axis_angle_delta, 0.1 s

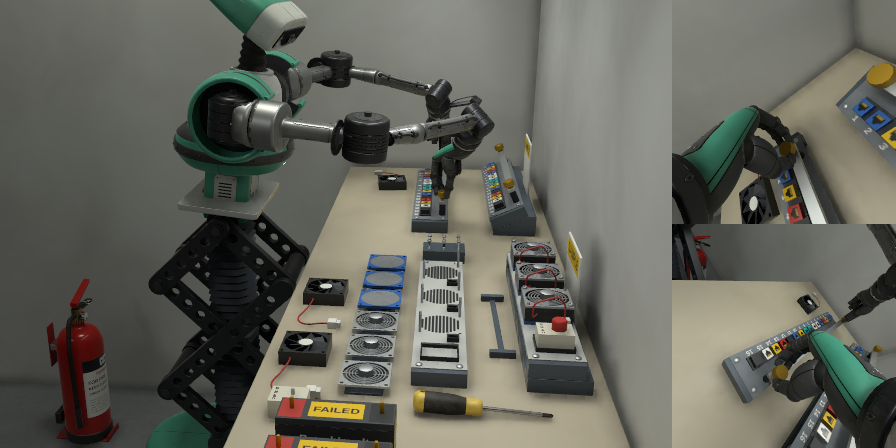R 493 57 953, -4 -1 -100, -50 87 1, 17, tips 14 29 125, 24 60 126, 7 61 125, -10 43 56, -22 42 51. L 496 457 953, 3 2 -100, -1 -100 -2, 17, tips 15 -29 124, 24 -60 125, 6 -62 125, -10 -43 56, -22 -42 51. Base. Camera 480 -1926 1509, -12 94 -31, 99 12 -1

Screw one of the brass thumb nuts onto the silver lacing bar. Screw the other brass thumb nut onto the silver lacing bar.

right position: 0.0 0.1 -0.1; rotation: 0.01 0.02 -1.00 29.5; gripper: 0.2; thumb: 0.2 1.6 -0.5; index: -0.2 -1.1 -0.3; middle: 0.0 -0.7 -0.3; ring: 0.0 0.0 0.0; little: 0.1 -0.1 0.0
left position: 0.0 0.0 -0.2; rotation: 0.00 0.00 -1.00 26.5; gripper: 0.2; thumb: 0.1 -1.5 -0.4; index: -0.1 0.8 -0.3; middle: 0.0 0.6 -0.2; ring: 0.0 0.1 0.0; little: 0.1 0.1 0.1
base: 0.0 0.0 0.0
